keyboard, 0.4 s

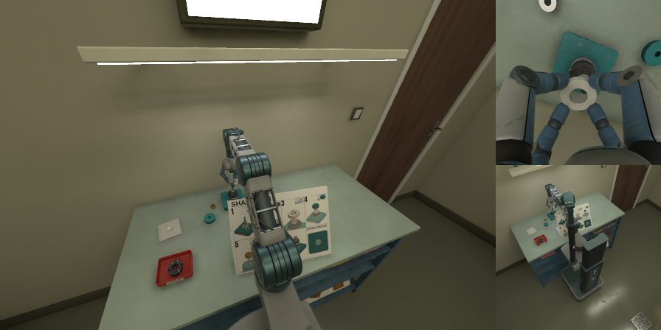R -75 572 698, 0 100 0, -99 0 11, 44, tips 0 -31 157, 31 0 157, 0 32 157, -32 0 157. Base. Camera 727, 0 56 83, 100 0 0

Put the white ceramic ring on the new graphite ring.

> a9 f2 s2 x15
